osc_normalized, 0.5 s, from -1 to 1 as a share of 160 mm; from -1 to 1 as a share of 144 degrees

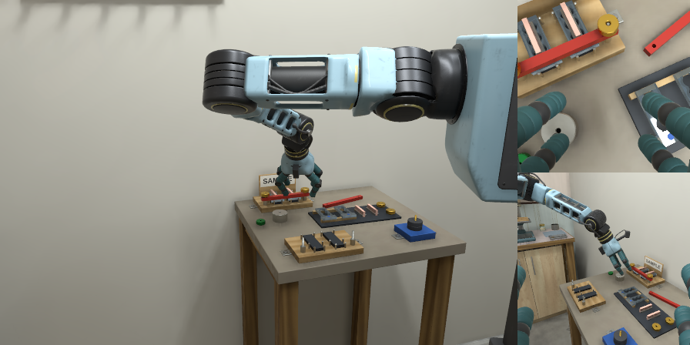R 337 -80 317, 7 100 -7, 100 -7 0, 112, tips 19 -66 131, 19 66 131, -19 66 131, -19 -66 131. L 455 417 97, 52 -3 -85, -4 -100 1, 55, tips 19 36 131, 19 -36 131, -19 -36 131, -19 36 131. Base. Camera -623 359 468, 94 15 -29, 15 -99 -2

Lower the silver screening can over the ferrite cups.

[0.001, 0.002, 0.000, 0.000, 0.000, 0.000, -1.00, 0.000, 0.000, 0.000, 0.000, 0.000, 0.000, 0.000, 0.000, 0.000, 0.000, 0.000, 0.000, 0.031, 0.202, -0.267, 0.000, -0.003, 0.026, 0.00, 0.000, 0.000, 0.000, 0.000, 0.000, 0.000, 0.000, 0.000, 0.000, 0.000, 0.000, 0.000, 0.000, 0.000, 0.000]
